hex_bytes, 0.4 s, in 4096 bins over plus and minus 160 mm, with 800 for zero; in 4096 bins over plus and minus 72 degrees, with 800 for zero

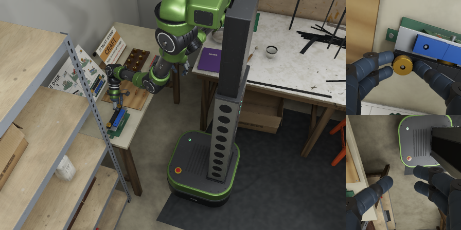R -15 1318 1244, 0 100 0, 95 0 -32, 27, tips 0 -22 146, 12 21 147, -12 22 146. L -379 1497 1155, 0 100 1, -14 1 -99, 25, tips 0 22 145, 12 -21 146, -12 -21 146. Base. Camera 2369, -3 81 58, 100 4 0

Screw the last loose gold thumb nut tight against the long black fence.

800800800800800800C978008008008008008008008008008127FC80980A80129AC7F800800800800800800800800800800800800
